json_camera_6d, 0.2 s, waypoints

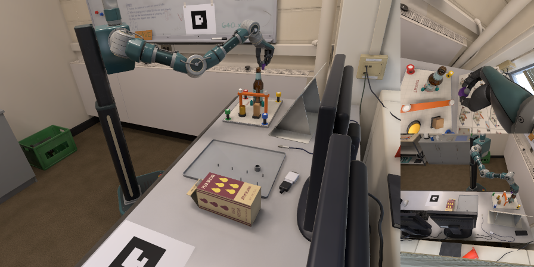R 337 -373 1392, 11 87 48, 83 -34 43, 20, tips 15 27 124, 24 62 126, 6 61 125, -10 42 56, -22 42 51. Base. Camera 1420, -10 -87 -49
{"arm": {"position": [0.337, -0.373, 1.392], "rotation": [-0.543, -0.358, 0.760, 0.833, -0.343, 0.433], "gripper": 0.020, "thumb": [0.015, 0.027, 0.124], "index": [0.024, 0.062, 0.126], "middle": [0.006, 0.061, 0.125], "ring": [-0.010, 0.042, 0.056], "little": [-0.022, 0.042, 0.051]}, "base": [0.000, 0.000, 0.000]}

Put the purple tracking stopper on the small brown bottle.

{"arm": {"position": [0.334, -0.410, 1.435], "rotation": [-0.596, -0.340, 0.727, 0.796, -0.367, 0.481], "gripper": 0.005, "thumb": [0.016, 0.037, 0.122], "index": [0.023, 0.057, 0.124], "middle": [0.006, 0.059, 0.124], "ring": [-0.010, 0.042, 0.056], "little": [-0.021, 0.041, 0.051]}, "base": [0.000, 0.000, 0.000]}
